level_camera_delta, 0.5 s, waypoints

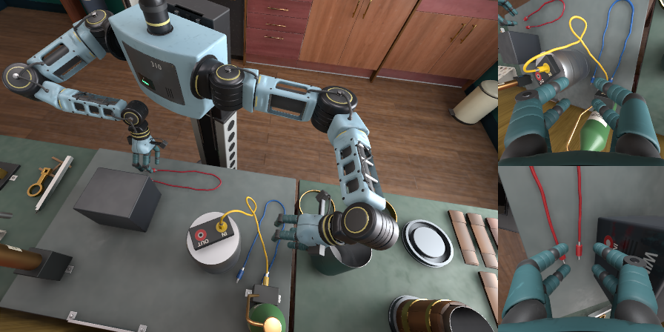R -357 750 464, -4 95 -30, -15 -30 -94, 34, tips 19 -25 131, 19 25 131, -19 25 131, -19 -25 131. L 114 558 151, -48 86 16, 85 50 -18, 34, tips 18 25 131, 19 -25 131, -19 -25 131, -19 25 131. Base. Camera 846, 4 85 53, 100 -4 0

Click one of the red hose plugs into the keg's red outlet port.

R501508501498506500501t500500500i500501500m500501500r500499500 L500500500500500500501i500499500m500500500r500501500 B500500500
